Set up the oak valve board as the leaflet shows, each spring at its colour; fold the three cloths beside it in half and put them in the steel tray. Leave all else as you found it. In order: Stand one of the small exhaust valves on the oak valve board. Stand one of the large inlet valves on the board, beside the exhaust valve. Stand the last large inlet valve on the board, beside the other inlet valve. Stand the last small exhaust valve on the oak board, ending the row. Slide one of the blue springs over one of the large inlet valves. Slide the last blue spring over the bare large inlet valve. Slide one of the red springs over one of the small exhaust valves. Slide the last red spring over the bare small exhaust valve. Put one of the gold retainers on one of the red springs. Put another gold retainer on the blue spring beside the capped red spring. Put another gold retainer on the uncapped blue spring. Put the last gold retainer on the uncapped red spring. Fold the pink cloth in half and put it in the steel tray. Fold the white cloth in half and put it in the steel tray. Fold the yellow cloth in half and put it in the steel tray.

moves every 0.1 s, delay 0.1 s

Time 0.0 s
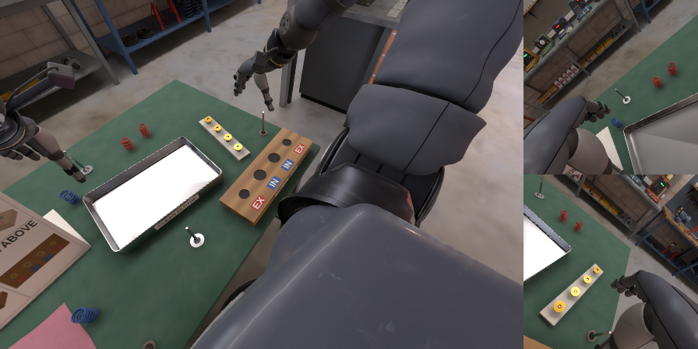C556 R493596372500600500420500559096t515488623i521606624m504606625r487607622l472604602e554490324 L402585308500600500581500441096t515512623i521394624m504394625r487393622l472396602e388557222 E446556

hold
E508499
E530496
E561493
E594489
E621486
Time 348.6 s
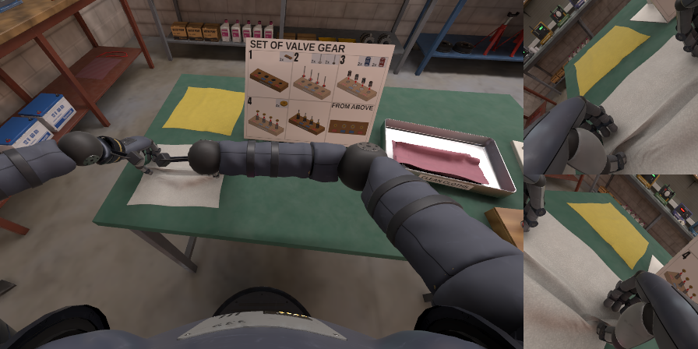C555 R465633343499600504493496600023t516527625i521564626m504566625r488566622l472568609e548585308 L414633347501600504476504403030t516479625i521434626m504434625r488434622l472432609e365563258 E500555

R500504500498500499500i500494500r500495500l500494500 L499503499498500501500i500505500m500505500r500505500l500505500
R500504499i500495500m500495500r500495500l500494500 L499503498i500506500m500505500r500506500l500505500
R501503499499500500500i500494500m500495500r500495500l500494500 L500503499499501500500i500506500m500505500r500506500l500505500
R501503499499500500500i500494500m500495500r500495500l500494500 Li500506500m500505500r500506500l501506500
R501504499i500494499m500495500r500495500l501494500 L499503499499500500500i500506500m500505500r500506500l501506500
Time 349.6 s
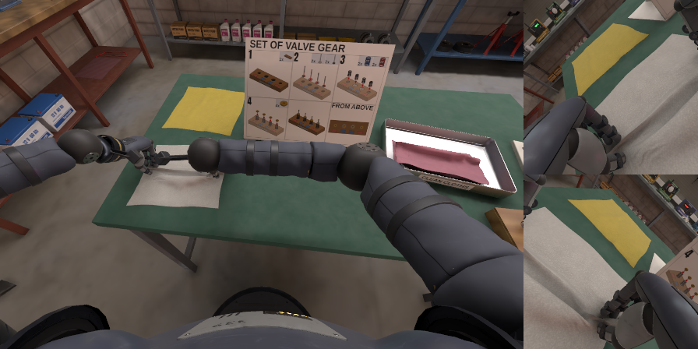C555 R465634342500600502493498600009t516527624i520548625m504553626r488550622l472550610e548585308 L414634346500600502476502403012t515478624i521452625m504448626r487452622l472450610e365563258 E500555

Rt500507499i500497499m500498499r500496500 Lt501482496i499507497m500505497
Rt500515497i500494498m500497498 Lt501479495i499508497m500506498
Rt501521494i500491496m501495497 L500503499i499507497m500505498
R500503498i499492496 Lt501486496
Rt501517495m501493497 Lt501486496i499509496m501505498
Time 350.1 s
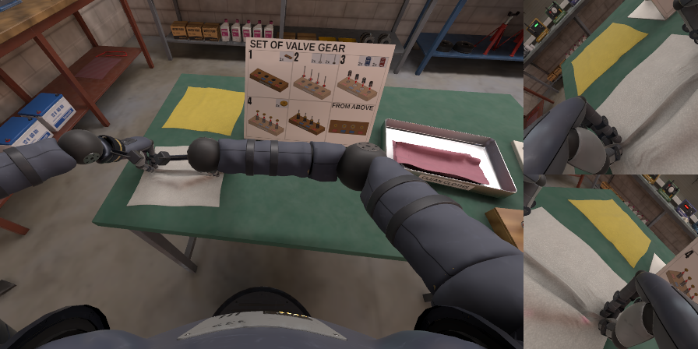C555 R465634342500600502493498600002t515533623i521547624m504553626r488547622l472549610e548585308 L414634346500600501476501403000t515467623i521453624m504451624r487453621l472451609e365563258 E500555

Ri498491496
Lt501486496
Lt501485496m500505499
R500502499 L500502498m500506498
R500500499 L500501498
R500498499 L499499498t501485495
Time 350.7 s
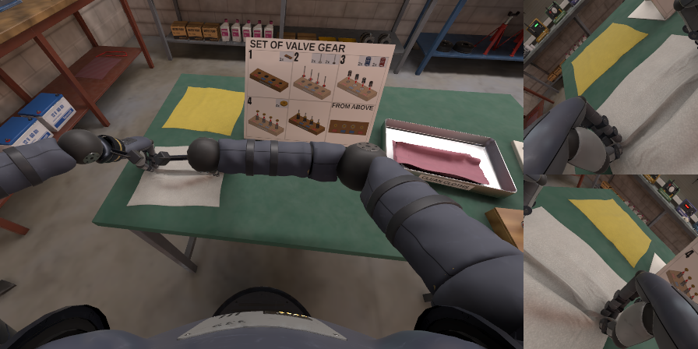C555 R465634342500600501493499600001t515534624i520548625m504552626r488547622l472549610e548585308 L414634346500600501476501403000t516466624i522452625m504452625r487453621l472451609e365563258 E500555

R500494500 L499494499m501506498
R500491500m500495498 L500490499
R500489500 L501488499501499500500
R500488500 L501487500t501485495
R500487500501500500500t502515495 L500487500501500500500
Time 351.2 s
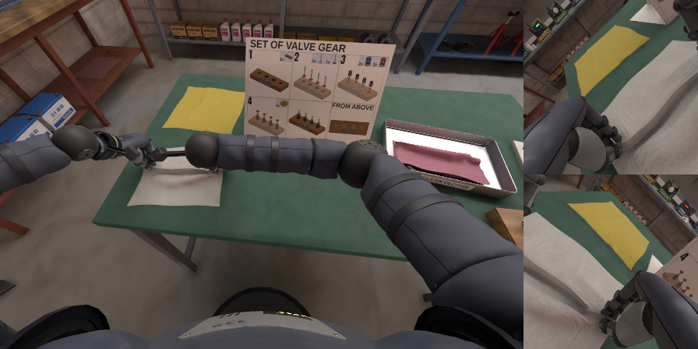C555 R465629342500600501493499600000t515534624i520549625m504550625r488547622l472549610e548583309 L414629346500600502477502403000t516466624i522452625m505454625r488453621l472451609e364562256 E500555

R500487499 L500487499
R500487499502500500500e500489504 L500488499501500499500
R500487499e500486505 L500488499502500499500t501485495
R500487499501500500500e500485505 L500487499
R500488498501500500500e500485505 L500487499502500500500
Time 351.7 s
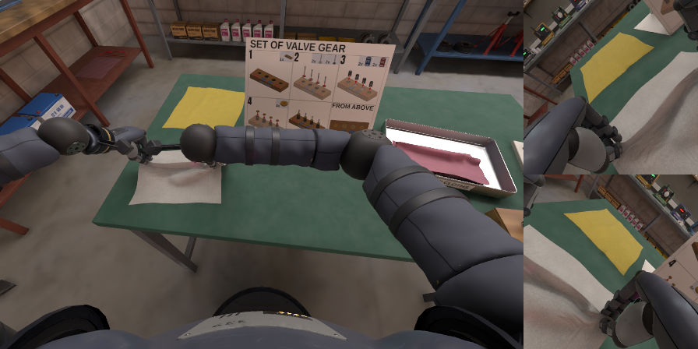C555 R465622341500600504493496600000t515534624i520549625m504550625r488547622l472549610e548578311 L414622345501600504476504403000t516466624i522452625m505454625r488453621l472451609e364560254 E500555

R500488499502500500500e500490503 L500487499
R500487499e500493502 L500488499501500499500
R500487499501500500500 L500487499501500499500
R500488499502500500500 L500487499502500500500
R500487499e500491502 L501487499502500500500
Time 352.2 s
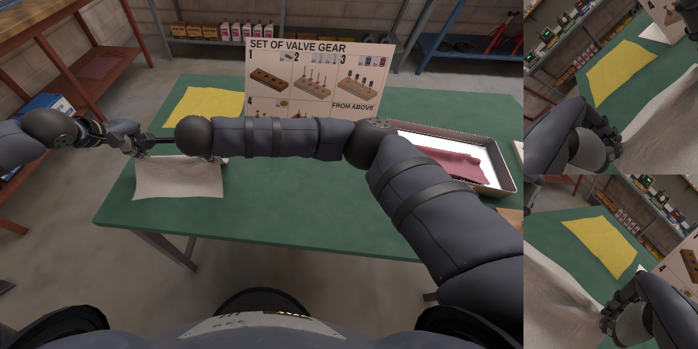C555 R465615341500600507493493600000t515534624i520549625m504550625r488547622l472549610e548573312 L414615345502600508476508403000t516466624i522452625m505454625r488453621l472451609e363558252 E500555

R501487499502500500500e500487503 L501488499
R501488499502500500500e501486503 L501488499502500499500
R502488499502500500500e502486503 L501487499
R502487499502500500500e501489502 L502487499502500500500
R502487499502500500500e503491502 L502487499502500500500
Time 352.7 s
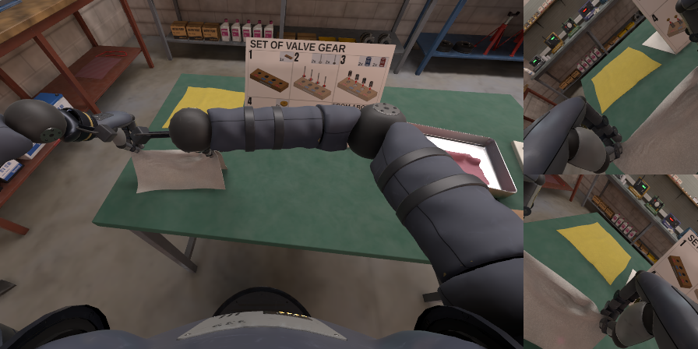C555 R465608340500599511493489599000t515534624i520549625m504549625r488547622l472549610e548566313 L415608345502599511477511403000t516466624i522452625m505454625r487453621l472451609e362557250 E500555

R502487499502500500500 L502487499502500499500
R502488499502500500500 L502488498502500499500
R502487499502500500500 L502488499502500500500
R502487499502500500500 L502487499502500500500
R502488499502500500500 L502487499502500499500
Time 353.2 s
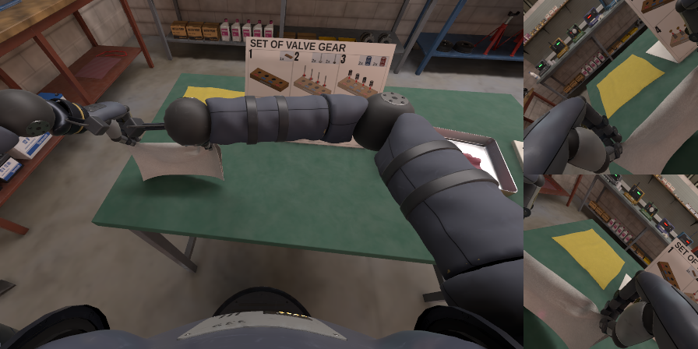C555 R466600340500599515493485599000t515534624i520549625m504549625r488547622l472549610e549562314 L416600344503599515477516404000t516466624i522452625m505454625r488453621l472451609e362555248 E500555

R502488499502500500500 L502488499502500499500
R502489499502500501500 L501489499502500499500
R502491499 L501491499502500500500
R501494500501500500500 L501493500
R501496500 L501496500
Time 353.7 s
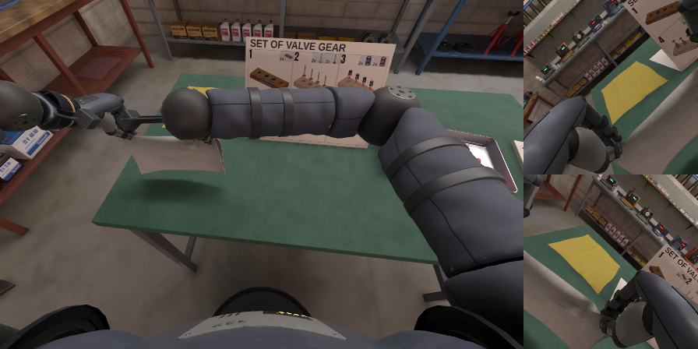C555 R467595340499598518493482598000t515534624i520549625m504549625r488547622l472549610e550560314 L416595344504598518477519404000t516466624i522452625m505454625r488453621l472451609e362555247 E500555

R500498500
hold
hold
hold
hold
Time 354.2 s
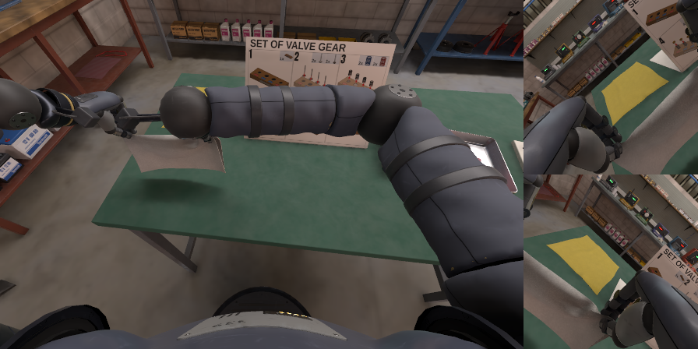C555 R467595340499598518493482598000t515534624i520549625m504549625r488547622l472549610e550560314 L417595344504598518477518404000t516466624i522452625m505454625r487453621l472451609e362555247 E500555

hold
L501500500
hold
hold
hold
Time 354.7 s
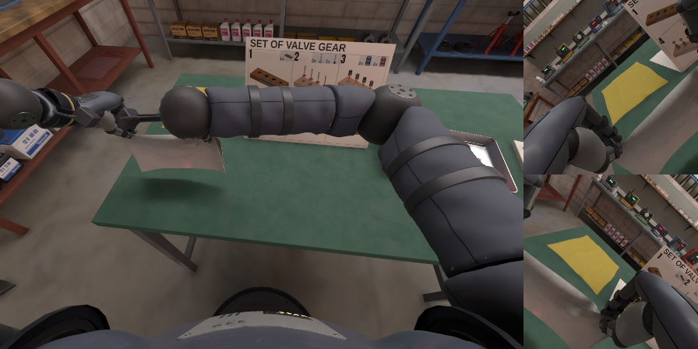C555 R467595340499598518493482598000t515534624i520549625m504549625r488547622l472549610e550560314 L417595344504598518477518404000t516466624i522452625m505454625r488453621l472451609e362555247 E500555

hold
hold
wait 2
R505499499501500500500 L505499499501500500500
R511499499 L510498498502500499500
R517498498502499500500 L517497497
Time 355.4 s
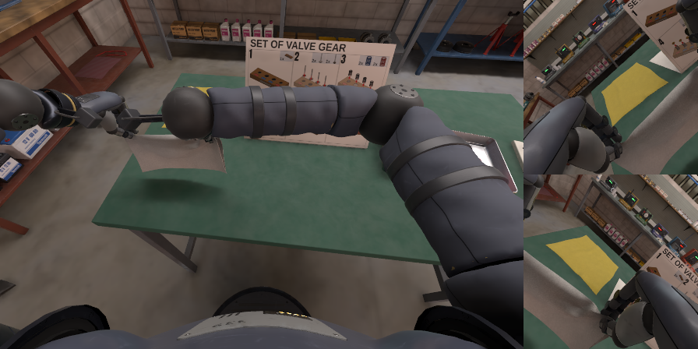C555 R469594340499598519493481598000t515534624i520549625m504549625r488547622l472549610e552560314 L419595343505598519477520405000t516466624i522452625m505454625r488453621l472451609e362555247 E500555

R522497498502499500500e521498500 L522497497502499500500
R525497498502499500500e527495500 L525497496503499500500
R527497497503499501500 L527497495503499499500
R528497497503498500500 L528496495502499499500
R528496498503499500500 L528495496502499500500
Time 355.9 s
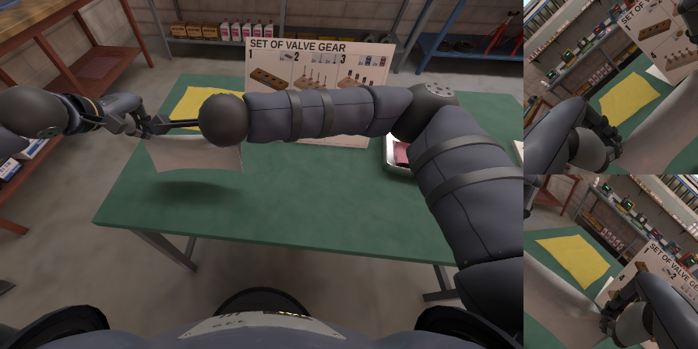C555 R484593339498597525490475596000t515534624i520549625m504549625r488547622l472549610e566559314 L434593341505597524479525405000t516466624i522452625m505454625r487453621l472451609e363556254 E500555

R528496498502499500500 L528496496503499500500e506500520
R528496497502499500500 L528497495503499499500
R529497497503499500500 L527497495503499499500
R528497497503499500500 L527497495503499499500
R528497498503499500500e531497489 L528496496503498500500
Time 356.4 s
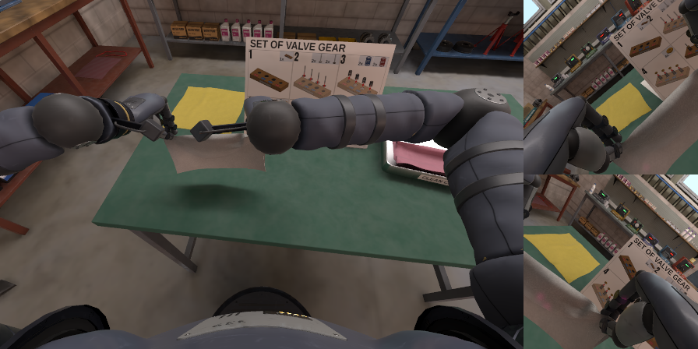C555 R498591337497596529489471595000t515534624i520549625m504549625r488547622l472549610e583559310 L447591339506595529481530406000t516466624i522452625m505454625r487453621l472451609e367558265 E500555

R528497498503498501500e532497486 L528496495502499500500
R529497497e532497485 L528497495502499499500
R528497497502499500500e530498485 L528498495503499499500
R527496498503499500500e529499483 L528496496503499500500
R527496498503499500500e531499480 L527495496503499500500
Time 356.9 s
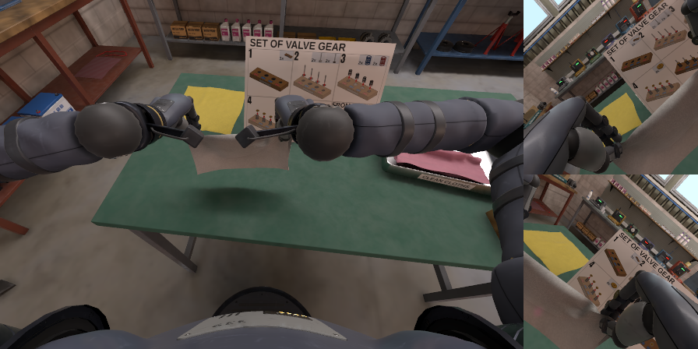C555 R513588336495594534487466593000t515534624i520549625m504549625r488547622l472549610e600557302 L463588337506594534484535408000t516466624i522452625m505454625r488453621l472451609e377561281 E500555

R525497498502499500500e529499480 L525497495502499500500
R521498498502499500500e524500482 L521499496502499500500
R515499498e516499487 L514499498
R509499499501500500500 L508499499
R504499500 L504499499500500499500
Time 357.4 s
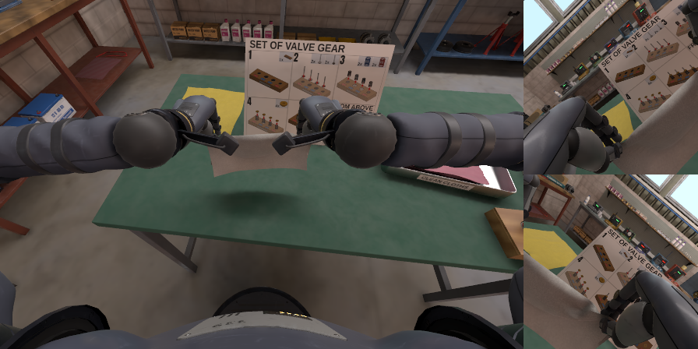C555 R523588336494593537486462592000t515534624i520549625m504549625r488547622l472549610e611557293 L472588336506593537485538409000t516466624i522452625m505454625r488453621l472451609e385563291 E500555

hold
hold
hold
hold
hold
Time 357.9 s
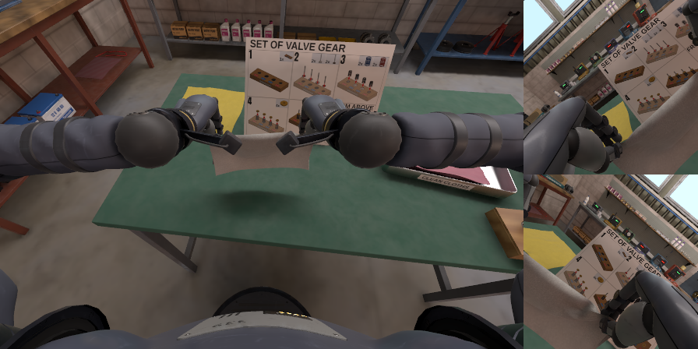C555 R524588336494593537486462592000t515534624i520549625m504549625r488547622l472549610e611557293 L473588335507593537485538409000t516466624i522452625m505454625r488453621l472451609e385563291 E500555

hold
B500500499
B502500493
B506500481
B510500467
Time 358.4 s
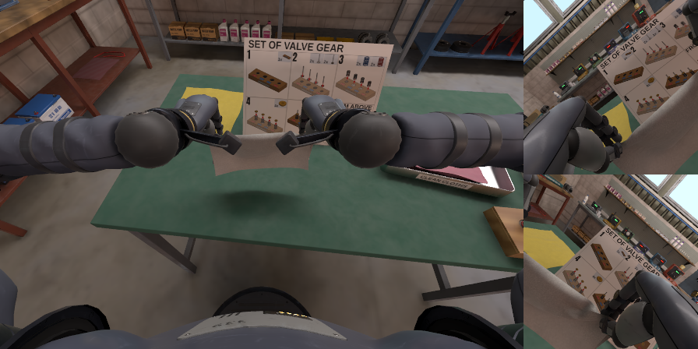C555 R524588336495593537486462591000t515534624i520549625m504549625r488547622l472549610e611557294 L473588336507592537485538409000t516466624i522452625m505454625r488453621l472451609e385563289 E500555

R502501501 L502501502 B514499455
B517499444
L502500501 B519499437
R501500500 B521499431
B523498427
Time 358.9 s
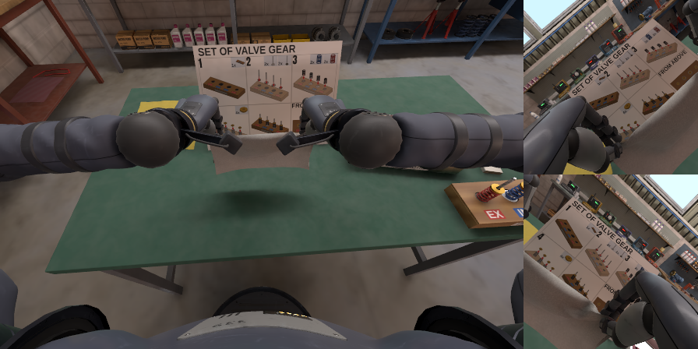C555 R524588336495593537486462592000t515534624i520549625m504549625r488547622l472549610e612557293 L473588336507593537485538409000t516466624i522452625m505454625r487453621l472451609e386563291 E500555

R501500500 L501500500 B523498425
B522498428
B521499434
L500499498 B519499440
B516499448
